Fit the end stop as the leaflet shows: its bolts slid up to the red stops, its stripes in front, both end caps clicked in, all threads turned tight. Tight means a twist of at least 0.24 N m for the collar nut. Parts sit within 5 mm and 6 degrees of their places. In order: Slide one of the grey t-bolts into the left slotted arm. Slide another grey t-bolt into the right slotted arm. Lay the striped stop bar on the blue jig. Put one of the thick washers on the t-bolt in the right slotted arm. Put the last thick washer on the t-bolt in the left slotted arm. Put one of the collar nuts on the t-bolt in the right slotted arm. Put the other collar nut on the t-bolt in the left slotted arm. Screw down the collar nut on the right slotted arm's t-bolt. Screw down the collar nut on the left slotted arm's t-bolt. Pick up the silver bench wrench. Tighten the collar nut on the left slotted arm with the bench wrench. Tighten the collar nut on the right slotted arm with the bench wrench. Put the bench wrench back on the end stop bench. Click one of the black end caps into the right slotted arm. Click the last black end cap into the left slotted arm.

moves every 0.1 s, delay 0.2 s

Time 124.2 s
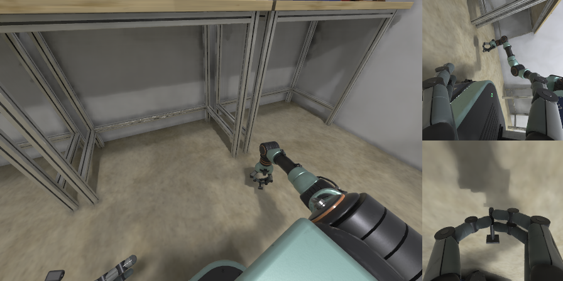C540 R567685383499600491598500482001t500490629i512508629m488507630e583607312 L448617275570524567540409491126t500575645i512426647m488426647e429621162 E466540

R500477500e500479500 L500478500e500479500
R500478500e500479500 L500479500e500479500
R500478500e500479500 L500479499e501478500
R501479499e500479500 L500480499e501479500
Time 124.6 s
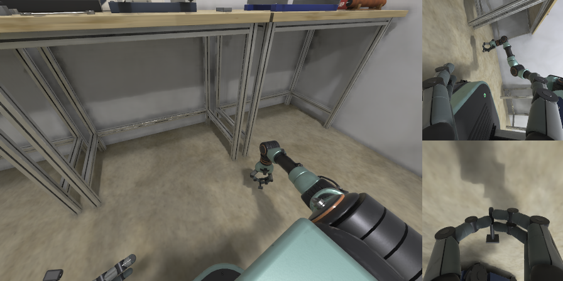C540 R567684383499600491598500482001t500490629i512507630m488507631e583607312 L448616275570524567540409491126t500575645i512426647m488426647e429622162 E466540

R500477500e500478500 L500478499e500478500
R500477500e500479500 L500478500e500479500
R500476500e500478500 L500477500e499478500
R500477499e500479500 L500478499e500478500
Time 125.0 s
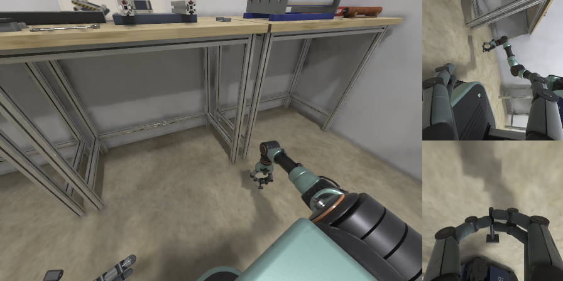C540 R567684383499600491598500482001t500490629i512507630m488507631e583607312 L448616275570524567540409491126t500575645i512426647m488426647e429622162 E466540

R500478500e499479500 L500478499e500478500
R500479500e499479500 L500479499e501479500
R500477500e500478500 L500478500e500479500
R500476499e501478500 L500477500e500478500
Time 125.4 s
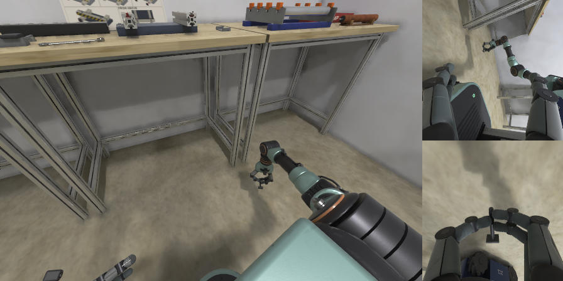C540 R567684383499600491598500482001t500490629i512507630m488507631e583607312 L448616275570524567540409491126t500575645i512426647m488426647e429622162 E466540

R500477499e500478500 L500477500e500478500
R500478500e499478500 L500479499e501478500
R500476500e500478500 L500477499e499478500
R500476500e500478500 L500477499e499478500
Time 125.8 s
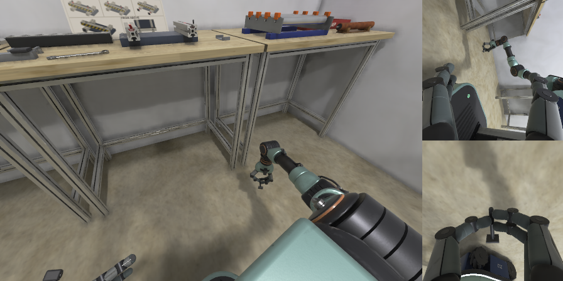C540 R567684382499600491598500482001t500490629i512507630m488507631e583606312 L448616275570524567540409491126t500575645i512426647m488426647e429621162 E466540

R500477500e500478500 L500478499e500478500
R500478500e499479500 L500479499e501479500
R500478499e500479500 L500479500e501480500
R500476499e501478500 L500477500e499479501
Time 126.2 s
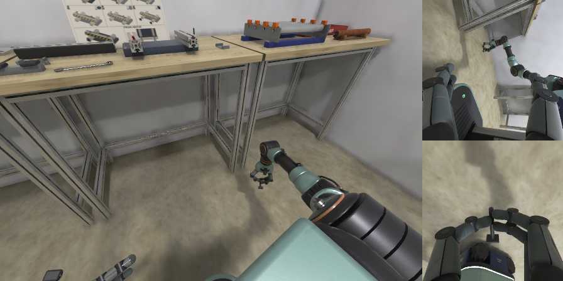C540 R567684383499600491598500482001t500490629i512507630m488507631e583607312 L448616275570524567540409491126t500575645i512426647m488426647e429622162 E466540

R500477499e500479500 L500478499e500479500
R500479500e499479500 L500479499e500479500
R500478500e499479500 L500478499e500479500
R500478500e499479500 L500479499e501479500
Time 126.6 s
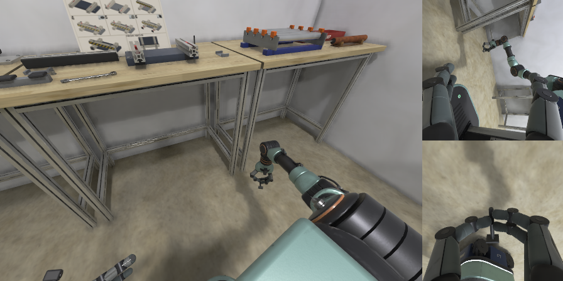C540 R567684382499600491598500482001t500490629i512507630m488507631e583606312 L448616275570524567540409491126t500575645i512426647m488426647e429621162 E466540

R500478500e500479500 L500479499e500479500
R500478499e500479500 L500479499e500479500
R500477499i500493495m500494496e500479500 L500478500e500479500
R500477499e500478500 L500477499e500479501
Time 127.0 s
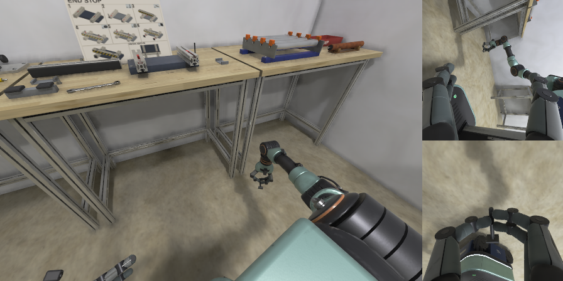C540 R567684382499600491598500482001t500490629i512507630m488507631e583607312 L448616275570524567540409491126t500575645i512426647m488426647e429622162 E466540

R500477500e500478500 L500477499e499478500
R500477500e500479500 L500478499e500479500
R500478500e499479500 L500479499e501479500
R500477499e500478500 L500478499e500479500
